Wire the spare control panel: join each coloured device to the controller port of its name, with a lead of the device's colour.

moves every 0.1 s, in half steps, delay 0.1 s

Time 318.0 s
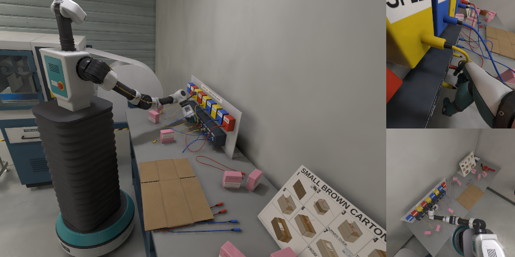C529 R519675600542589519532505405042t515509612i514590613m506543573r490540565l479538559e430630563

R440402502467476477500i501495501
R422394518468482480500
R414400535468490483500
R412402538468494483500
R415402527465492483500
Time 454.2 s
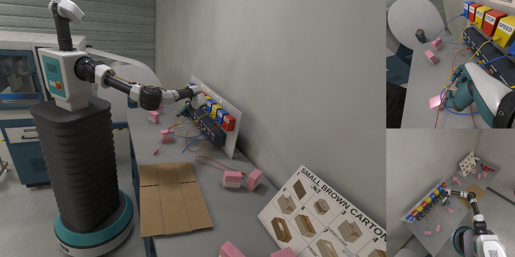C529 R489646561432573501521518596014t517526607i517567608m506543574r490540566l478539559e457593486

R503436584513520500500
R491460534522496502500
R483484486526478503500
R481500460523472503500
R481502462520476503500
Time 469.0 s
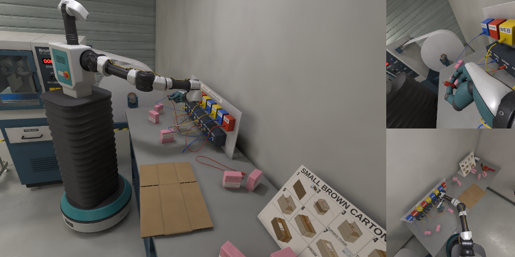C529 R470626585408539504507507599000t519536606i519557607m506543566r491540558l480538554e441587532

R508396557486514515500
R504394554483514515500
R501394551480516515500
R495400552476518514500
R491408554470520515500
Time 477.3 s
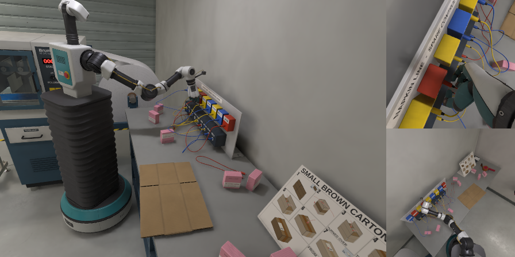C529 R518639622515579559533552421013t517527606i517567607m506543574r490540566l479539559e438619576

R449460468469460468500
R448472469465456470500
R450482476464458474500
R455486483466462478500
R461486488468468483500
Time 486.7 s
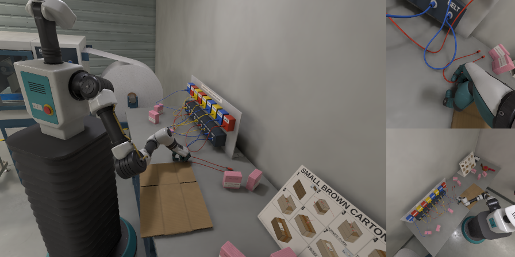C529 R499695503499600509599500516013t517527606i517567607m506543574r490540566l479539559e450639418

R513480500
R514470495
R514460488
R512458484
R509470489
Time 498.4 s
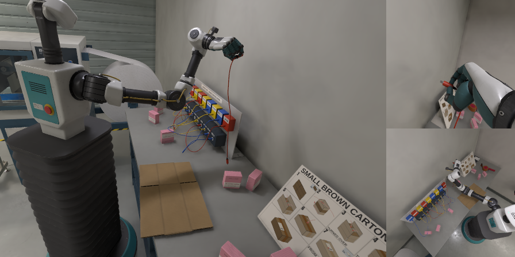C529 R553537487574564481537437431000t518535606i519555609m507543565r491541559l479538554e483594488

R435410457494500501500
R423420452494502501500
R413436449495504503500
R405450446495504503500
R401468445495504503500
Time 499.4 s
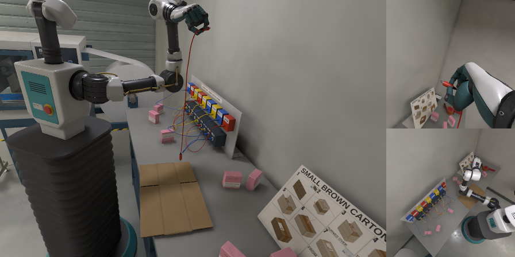C529 R510515461569567472537434435000t518535606i519555609m507543565r491541559l479538554e478575500

R401518448497506508500
R410520452495506506500
R427518460495506506500
R443516468
R468508483499502504500
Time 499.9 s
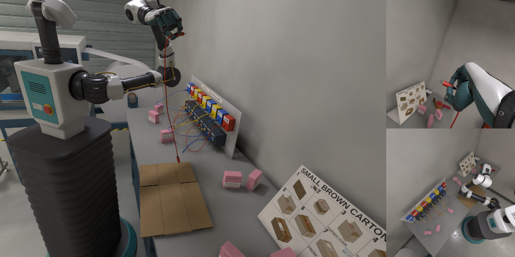C529 R488521448563570466538434436000t518535606i519555609m507543565r491541559l479538554e475570505

R487502495
hold
hold
hold
hold
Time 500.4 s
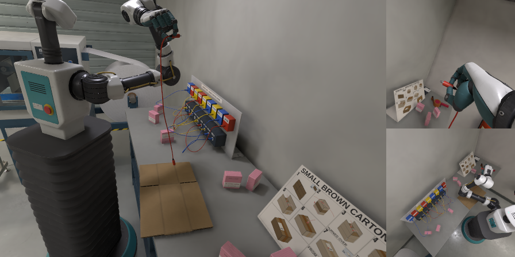C529 R485522447562570466539434436000t518535606i519555609m507543565r491541559l479538554e474568506

R494496501
R494496501
R494496501
hold
hold
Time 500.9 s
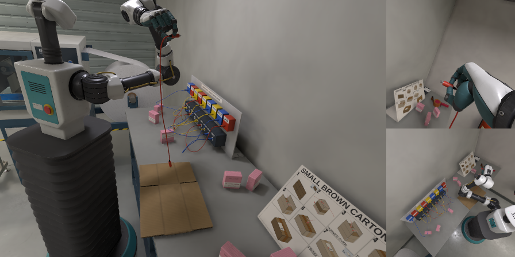C529 R485522447562570466539434435000t518535606i519555609m507543565r491541559l479538554e474568506

hold
B504502502
B512507506
B521512511
R494494518498500499500 B528515514
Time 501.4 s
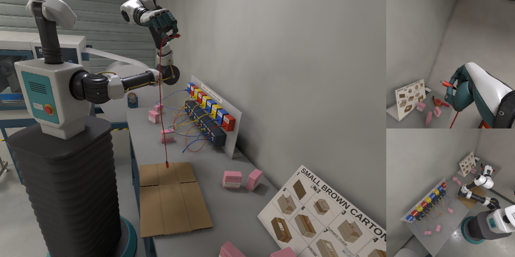C529 R485522449562571467540435435000t518535606i519555609m507543565r491541559l479538554e473568510

B535519517
B540523520
B544525523
B545526523
B546527524
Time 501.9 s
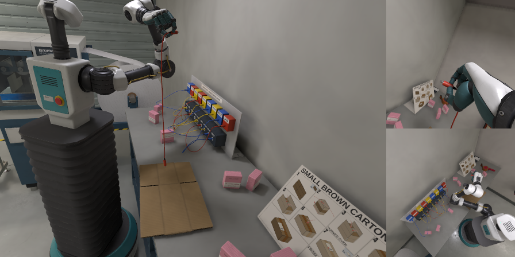C529 R481522483565570471544434439000t518535606i519555609m507543565r491541559l479538554e465568539

B546526523
B544524522
B541523521
B536521519
B530517515
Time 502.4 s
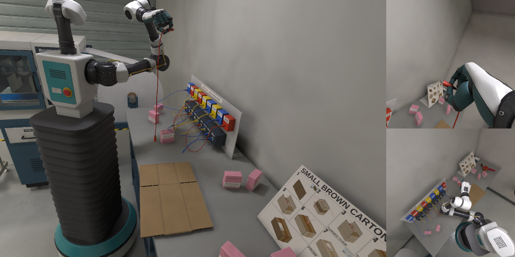C529 R474522520567570476549434443000t518535606i519555609m507543565r491541559l479538554e454568573

B523513511
R497498490 B515508508
B506504504
hold
hold
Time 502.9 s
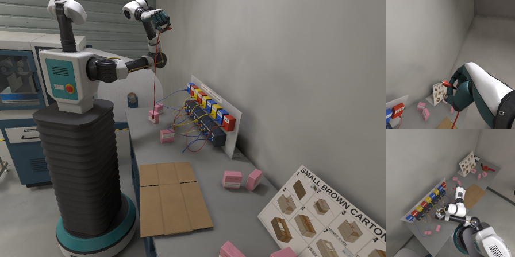C529 R470522533568570478550434444000t518535606i519555609m507543565r491541559l479538554e448568588

hold
hold
hold
hold
hold
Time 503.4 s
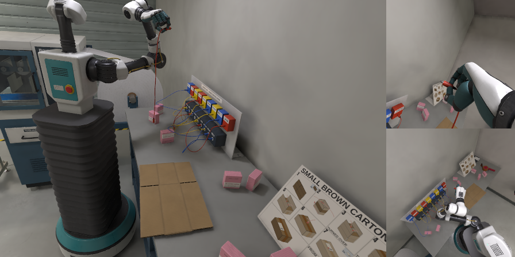C529 R470522532568570478550434444000t518535606i519555609m507543565r491541559l479538554e447568588

hold
hold
hold
hold
R494496501
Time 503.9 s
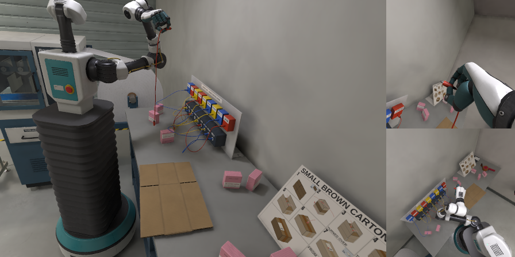C529 R471522532568570478550434444000t518535606i519555609m507543565r491541559l479538554e448568588

hold
hold
R480520500499500502500
R463544502499502502500
R451568507496502502500
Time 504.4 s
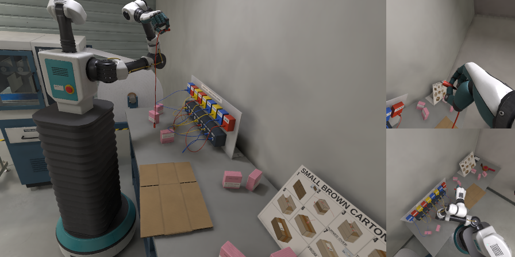C529 R468525532567570478551434445000t518535606i519555609m507543565r491541559l479538554e447569589

R449578513496502502500
R456572521
R466558524498500503500
R476542524
R483532522
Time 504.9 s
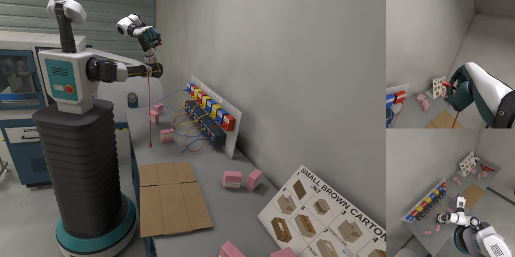C529 R458543536567570475551433446000t518535606i519555609m507543565r491541559l479538554e443585592

R488524521499500502500
R490520520
R490516520
R490514520
R491514518
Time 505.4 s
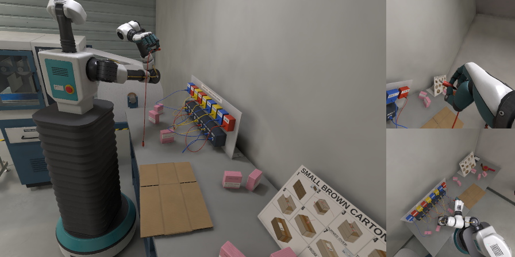C529 R456549542566571475551433446000t518535606i519555609m507543565r491541559l479538554e438596593

R491514518
R491514518
R491514518500498500500
R492514519
R492516519
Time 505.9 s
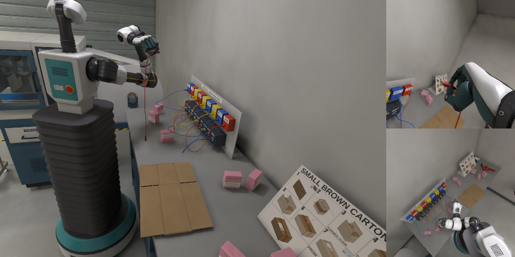C529 R455554547566571475552433447000t518535606i519555609m507543565r491541559l479538554e434604593

R493518522
R491520524501498498500
R491526528
R490532533501498498500
R489542543501496498500
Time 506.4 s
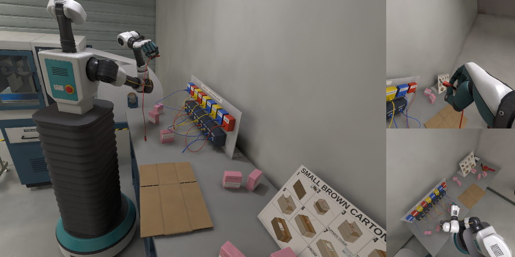C529 R454560554567570476552433447000t518535606i519555609m507543565r491541559l479538554e428614592

R491556554501494498500
R491570564504492498500
R490578571505492497500
R494582576507490498500
R500582578507490498500
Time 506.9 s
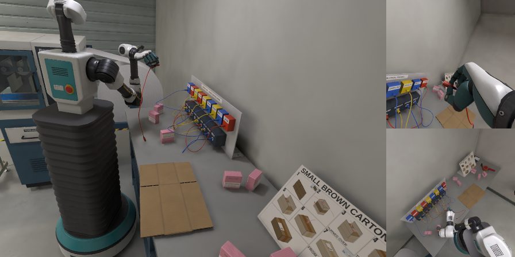C529 R452577570570569482553433448000t518535606i519555609m507543565r491541559l479538554e412635582

R504580579508490499500
R507582579508490499500
R511584577510490497500
R518584575510492497500
R524584570511492499500
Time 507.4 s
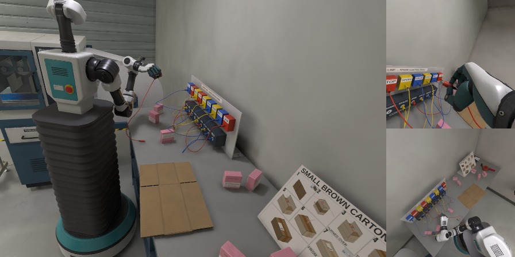C529 R455599590572569492556435449000t518535606i519555609m507543565r491541559l479538554e399649567

R531586565512492501500
R536588558512492501500
R539590551513494503500
R541592542513496505500
R543596533515498507500
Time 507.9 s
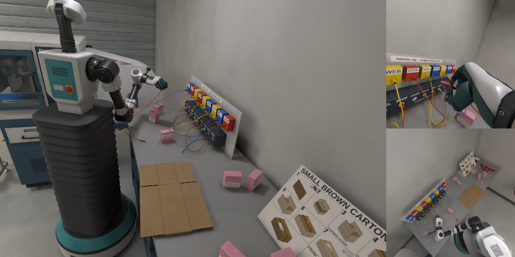C529 R464623606572570503560441446000t518535606i519555609m507543565r491541559l479538554e402653558

R541602522517500511500
R539602515519502512500
R539602515519506518500
R541598519520510520500
R547594527521516524500
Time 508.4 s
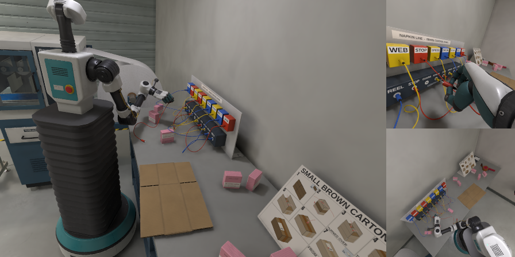C529 R475650612564576512564457436000t518535606i519555609m507543565r491541559l479538554e409655551

R558588530521520529500
R572578521523524533500
R585568505524528534500
R592552483528532532500
R590538466526532528500
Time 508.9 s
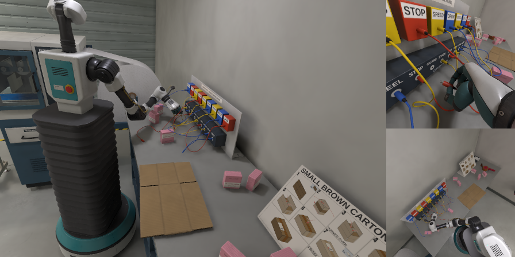C529 R493672617545587517555487418000t518535606i519555609m507543565r491541559l479538554e423648557

R574524467523534523500
R553512478518534519500
R527504491512530514500
R514500495505522509500
R504498498503514505500
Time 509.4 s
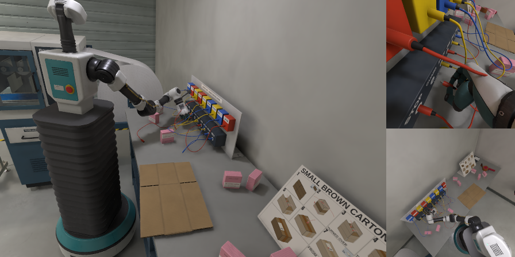C529 R508678612535591520530510405000t518535606i519555609m507543565r491541559l479538554e437639559

hold
R497496498500500500500
R497496498
hold
hold
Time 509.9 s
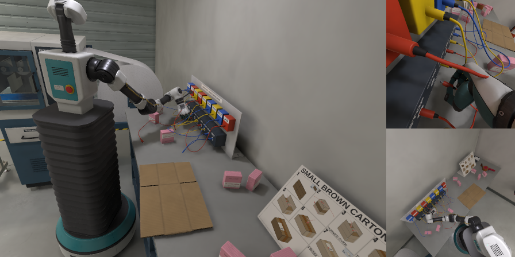C529 R508678612535592520526511404000t518535606i519555609m507543565r491541559l479538554e438638561

hold
hold
hold
hold
hold
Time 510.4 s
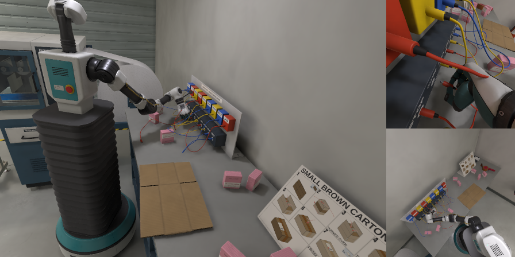C529 R508678612535592520526511404000t518535606i519555609m507543565r491541559l479538554e438638561

hold
hold
hold
hold
R502496501497496498500
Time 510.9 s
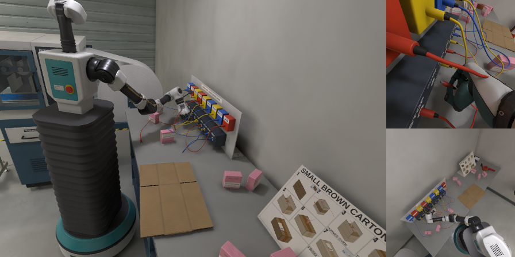C529 R508678612535592520527511404000t518535606i519555609m507543565r491541559l479538554e438638561

R506496505494490495500
R507498508491488495500
R507498508491488495500
R508496506
R509496505
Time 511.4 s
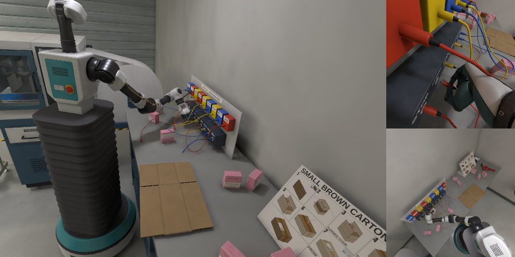C529 R510679613536592517534504406000t518535606i519555609m507543565r491541559l479538554e437637563

R509496502
R507496501
R506494502
R508492503
R508490506
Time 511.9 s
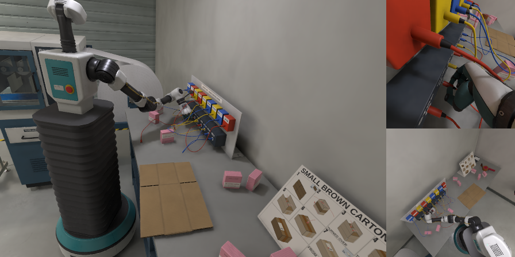C529 R512679614536592517535503406000t518535606i519555609m507543565r491541559l479538554e438635566

R509490507
R514492508
R517492508
R518492509
R518494509
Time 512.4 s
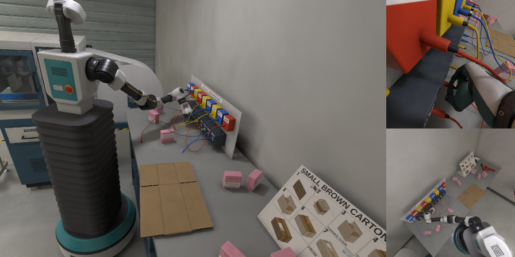C529 R514678615536592516534503406000t517535606i518556609m507543565r491541559l479538554e438633568

R515494510
hold
hold
hold
hold
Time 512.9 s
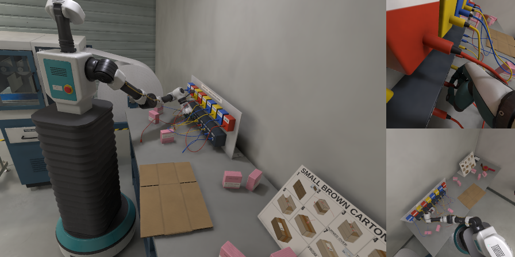C529 R515678615536592516534503406000t515536605i518556609m507543565r491541559l479538554e438632570

R506496505
R499494502
R494494498
R491494498
hold
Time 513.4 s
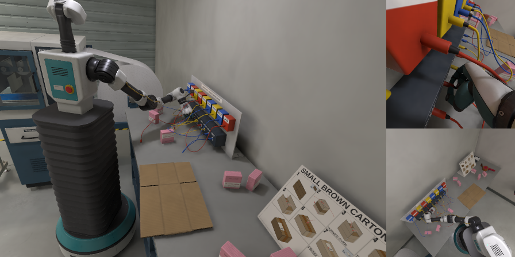C529 R514678615536592517535504406000t517536606i518556609m507543565r491541559l479538554e438633568

R493494499
hold
hold
Rt503517488i505476483
R496494499t501506497i502491496
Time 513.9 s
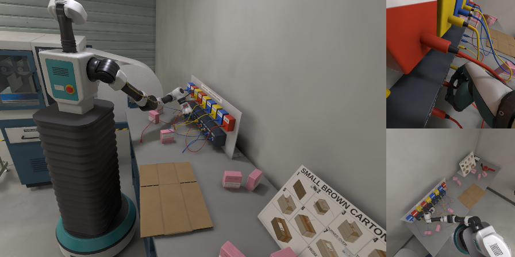C529 R514678615536592517535503406000t517536606i519556609m507543565r491541559l479538554e438634567

Rt500499500i500501500
R497492498500498497500t499497500i499503500
R499478494494486488500t500495500i499504499
R492458491487472477500t499488501i498511497m500500504r500500502l500500503
R454442500481460470500t500493501i499509498m500500506
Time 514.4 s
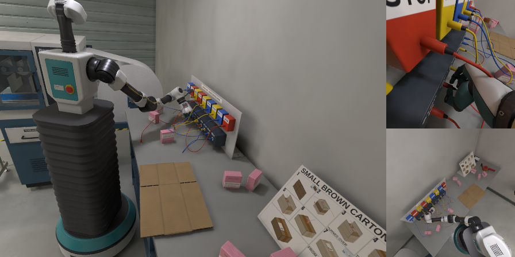C529 R514675615540590517541499409005t517531606i518560609m507543565r491541559l479538554e438635566

R410438511477458467500t500498500i499505499m500500506r499501504
R381442516481466470500m500500505r499500504l500500502
R370446513484476475500r500501503
R366442502484482478500m500500502r500500502l500500501
R373434490483486479500r500500502l500501501
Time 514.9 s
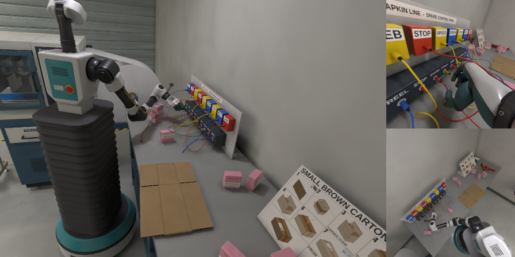C529 R490661617556581517562473426013t517527607i517567608m507543573r490541564l479538558e424649556

R396416477477484477500
R417402473470478479500r500499501l500501501
R440410483466468491500r500499501
R454430497465456506500
R471462508465444516500
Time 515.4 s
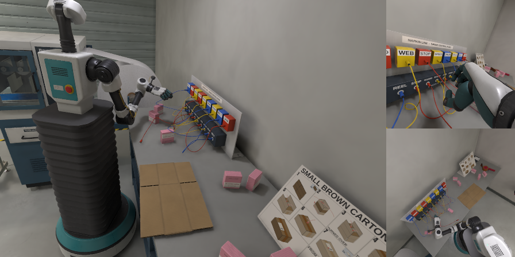C529 R469640613563576512570450450013t517527607i517567608m507543574r490540566l478539559e406655552

R482488514467436523500
R486506515469432527500
R487512513471432528500
R482518514472432529500
R479520514473432527500
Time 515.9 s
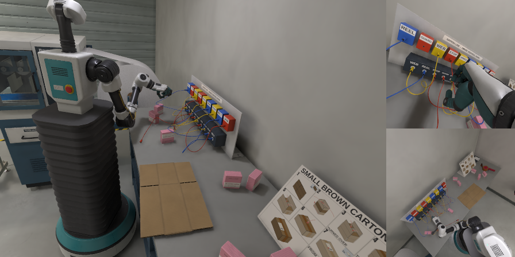C529 R464640616536592517592462510013t517527607i517567608m507543574r490540566l478539559e408656546

R476522514473434527500
R476522511475438526500
R473522509473442525500
R471522505474442523500
R469520501476444524500
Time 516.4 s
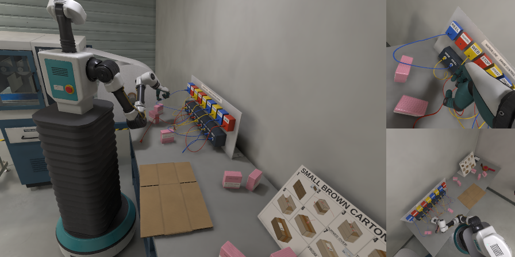C529 R457647619507600506576491565013t517527607i517567608m507543574r490540566l478539559e427652539

R467522497476444524500
R468524493473444525500
R467524487475442526500
R467522477475440529500
R467524467475440529500
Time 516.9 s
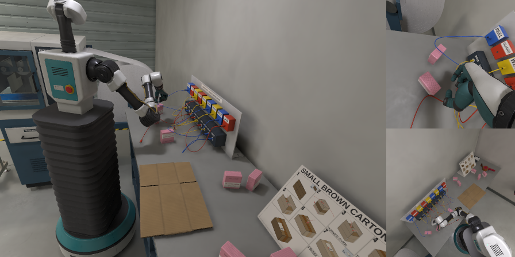C529 R449653615489598482533521592013t517527607i517567608m507543574r490540566l478539559e448641532

R467528451477438530500
R468530437477434533500
R469534420477432533500
R472540407478432534500
R476548395483432535500
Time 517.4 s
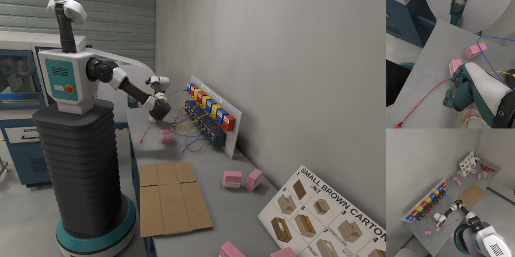C529 R441661598484587453471541586013t517527607i517567608m507543574r490540566l478539559e463623523

R479552384484432536500
R484554378487432536500
R486552375490434533500
R487550373495434532500
R489546377501434531500
